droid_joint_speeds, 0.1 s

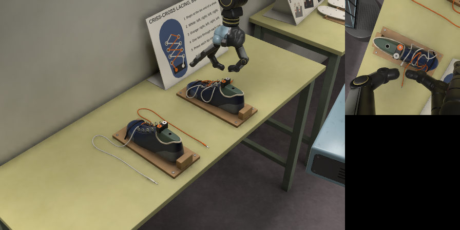R joints 54 59 29 95 -27 42 -24, 632 -342 142, -5 18 -98, 99 17 -2, 12, tips 0 -19 158, 30 124 157, 0 17 160, -30 125 157. Torso joints 694. Base. Camera 59 969 1087, 41 -66 -63, -86 -52 -2

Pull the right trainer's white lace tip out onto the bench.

[-0.03, 0.10, -0.20, -0.20, 0.67, 0.13, 0.96, 0.92, 0.000, 0.000, 0.000, 0.000, 0.000, 0.000, 0.000, 0.000, 0.000, 0.000, 0.000, 0.000, 0.001, 0.000, 0.000, 0.00]
